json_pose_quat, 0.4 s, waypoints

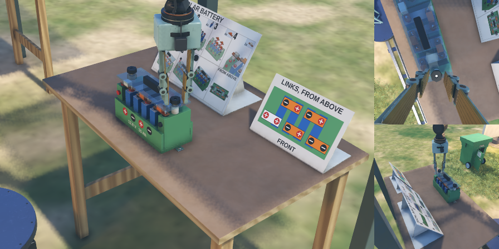R 520 -619 984, -1 0 -100, 90 -43 0, 44. Base. Camera -320 -1713 1787, 53 65 -55, 79 -61 3
{"arm": {"position": [0.520, -0.619, 0.984], "rotation": [0.000, 0.847, 0.532, -0.003], "gripper": 0.044}, "base": [0.000, 0.000, 0.000]}

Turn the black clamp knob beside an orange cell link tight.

{"arm": {"position": [0.519, -0.618, 0.984], "rotation": [0.001, 0.630, 0.777, -0.003]}, "base": [0.000, -0.001, 0.000]}
